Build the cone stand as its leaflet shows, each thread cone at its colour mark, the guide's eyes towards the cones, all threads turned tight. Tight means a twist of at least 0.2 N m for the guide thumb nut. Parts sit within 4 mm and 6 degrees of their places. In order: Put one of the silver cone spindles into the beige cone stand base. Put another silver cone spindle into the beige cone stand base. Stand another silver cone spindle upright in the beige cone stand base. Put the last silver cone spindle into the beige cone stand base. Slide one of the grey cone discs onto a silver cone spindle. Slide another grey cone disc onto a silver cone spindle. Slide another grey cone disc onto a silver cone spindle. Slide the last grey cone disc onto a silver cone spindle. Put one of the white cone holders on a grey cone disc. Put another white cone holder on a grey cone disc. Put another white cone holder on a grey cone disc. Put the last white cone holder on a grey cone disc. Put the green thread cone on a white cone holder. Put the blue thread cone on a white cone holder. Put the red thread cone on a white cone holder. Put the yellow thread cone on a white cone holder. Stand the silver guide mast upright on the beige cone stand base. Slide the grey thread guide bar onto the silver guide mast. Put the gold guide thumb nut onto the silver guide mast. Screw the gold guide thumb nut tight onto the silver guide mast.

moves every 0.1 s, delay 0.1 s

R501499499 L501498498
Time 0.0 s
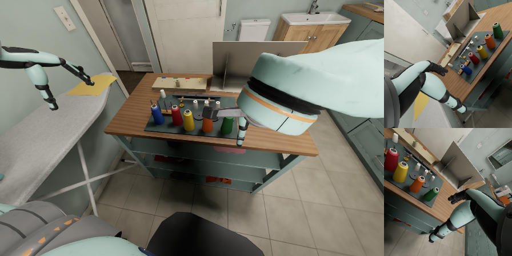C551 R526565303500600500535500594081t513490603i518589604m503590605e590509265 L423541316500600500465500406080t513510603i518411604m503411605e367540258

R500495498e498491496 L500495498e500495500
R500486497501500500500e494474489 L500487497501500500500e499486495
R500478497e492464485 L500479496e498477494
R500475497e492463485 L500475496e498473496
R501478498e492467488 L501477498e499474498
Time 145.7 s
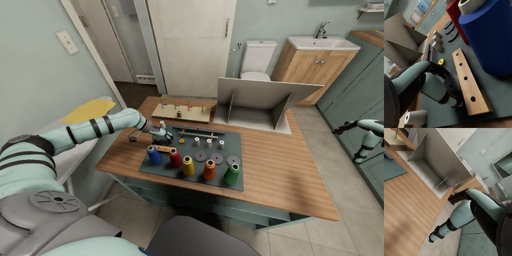C548 R605580303500600500521500598081t513490603i518589604m503590605e627524211 L454633348500600500401500488065t513499605i518421605m503422605e385569296

hold
Li500502500m500503500
Lt499497500i500504500m500505500
Li500505500
Li500505500m500505500
Lt500498500i500504500m500504500
Lt500498500i500503500
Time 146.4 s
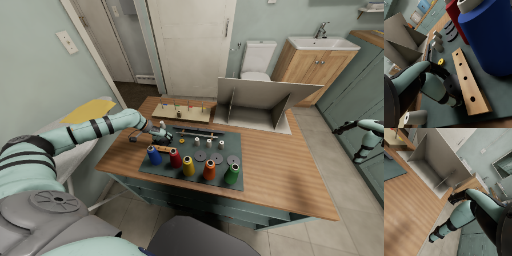C548 R605580303500600500521500598081t513490603i518589604m503590605e626524211 L454633348500600500401500488057t512497605i518427605m503427605e385569296

hold
Lt500498500
Lt500498500
Lt500498500
Lt500499500i500502500
Lt500495500i500505500m500503500
Lt501491500i500507500m500504500
hold
Lt501490499i500507499m500505499
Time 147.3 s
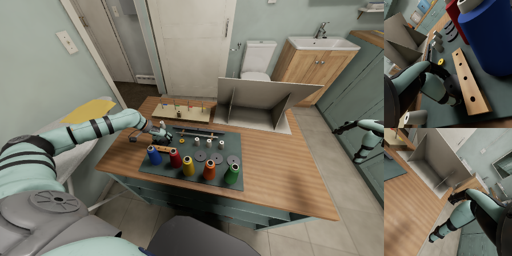C548 R605580303500600500521500598081t513490603i518589604m503590605e626524211 L454633348500600500401500488051t513494605i518431606m503429605e385569296

Lt500490499
Li500507499
L500496499t500491500
L501485501500499500500t500493500i500505500m500503500
L503472505500497500500t500495500i499503500m500502500
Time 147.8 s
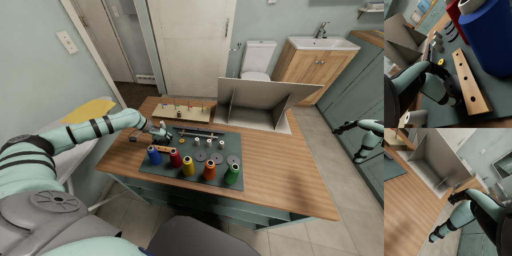C548 R605580303500600500521500598081t513490603i518589604m503590605e627524211 L454631348499600500401499488051t513494605i518432605m503430605e384567296

L509468515500493500500t500495500i499502500
L515469526500488500500
L520475533500485499500t500494500i500504500
L521480536500484499500t500492500i500505500
L521482537501483500500
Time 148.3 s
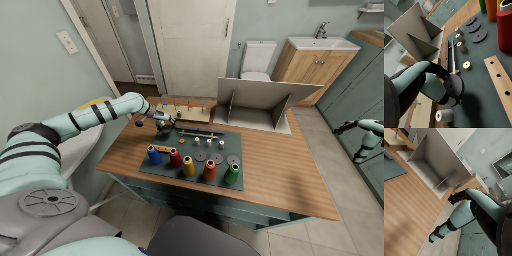C548 R605580303500600500521500598081t513490603i518589604m503590605e626524211 L463617363500600499406500466051t513494605i518431605m503430605e391564305

L521482536501482500500t500491500i500506500m501504500
L521482536501483500500t500492500i500505500
L521482536501483500500
L521482536501483500500t500493500m500503500
L521482537502483500500t500494500i499504500
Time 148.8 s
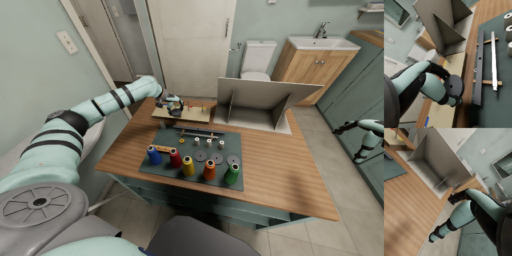C548 R605580303500600500521500598081t513490603i518589604m503590605e626524211 L474607384500600498422499437051t512494605i518431606m504430606e407563317

L521483537502483501500
L521483536501483501500
L519488533501484500500
L516496528502486500500
L511507519502490500500
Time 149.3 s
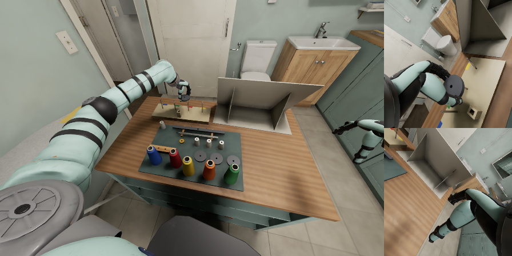C548 R605580303500600500521500598081t513490603i518589604m503590605e626524211 L485601404500600499445499417051t512495605i517431606m503430606e428560326

L505516509501495501500
L501515503
L500509499
L499504498501500500500
hold
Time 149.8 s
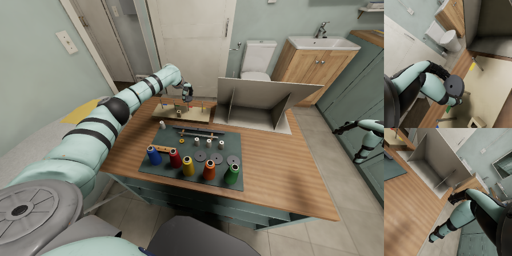C548 R605580303500600500521500598081t513490603i518589604m503590605e626524211 L487607407500600500449499414051t512495605i517431606m503430606e433563326

L499499499
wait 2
L500501498
L500503498
L499503498
L499505498
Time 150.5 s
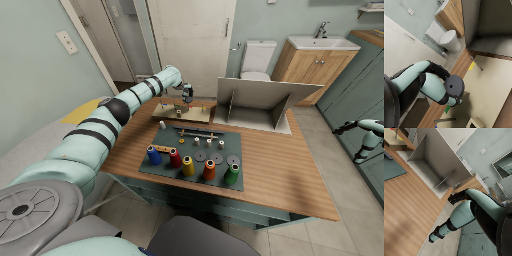C548 R605580303500600500521500598081t513490603i518589604m503590605e626524211 L487609407500600500449500414051t512495605i517431606m503430606e433564326

L499511499
L500518499
L500525499
L499529499
L499527498
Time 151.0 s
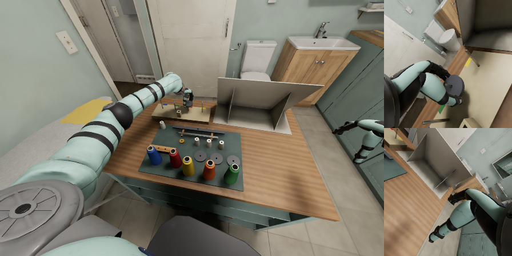C548 R605580303500600500521500598081t513490603i518589604m503590605e626524211 L487620407500600499449499414051t512495605i517431606m503430606e436569325

L499523498
L499514498
L500506498
hold
L499500499
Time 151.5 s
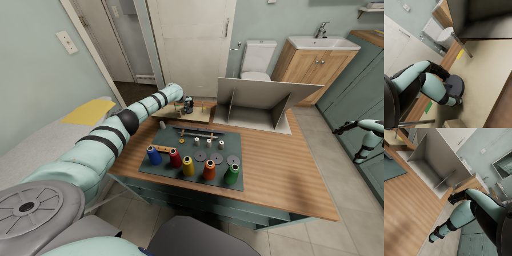C548 R605580303500600500521500598081t513490603i518589604m503590605e626524211 L487629407500600500449500414051t512495605i517431606m503430606e438573324

hold
hold
Lt500495500i500503499m500502499
Lt500498500i500501500m500501500
Lt500501500i500499500m500499500
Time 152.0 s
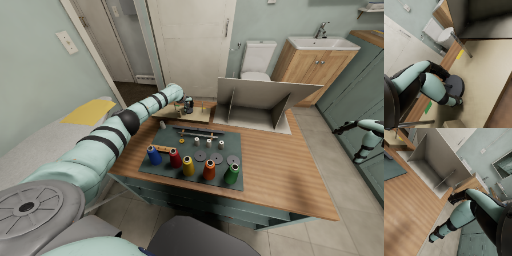C548 R605580303500600500521500598081t513490603i518589604m503590605e626524211 L487629407500600500449500414052t512496604i517432605m503430605e439573324

L499499498t500501500i500498500m500498500
Lt500501500i500497500m500497500
Lt500502500i500497500m500497500
Lt500505500i500491500m500492500
Li500489500m500491500
Lt500501500i500490499m500492500
Li500496499m500494500
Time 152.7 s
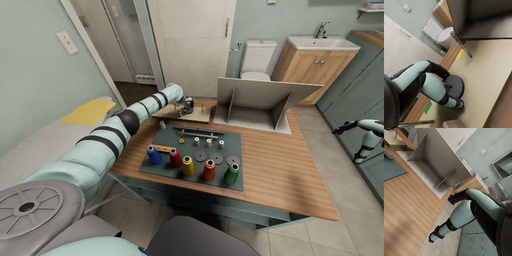C548 R605580303500600500521500598081t513490603i518589604m503590605e626524211 L487629407500600500449500414067t512501604i517421606m503422605e438573324

Li500501500
hold
L499496499m501499501
L499483499i500501500e496490503
L499468498m500502500e491483504
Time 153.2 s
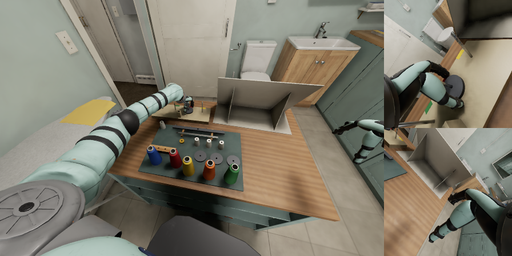C548 R605580303500600500521500598081t513490603i518589604m503590605e626524211 L487626407500600500449500414068t512500604i517421605m504418606e437571324

L499455498m500503500
L500448497
L506452488500502499500m500502500
L512461478500505500500
L519481466499509500500
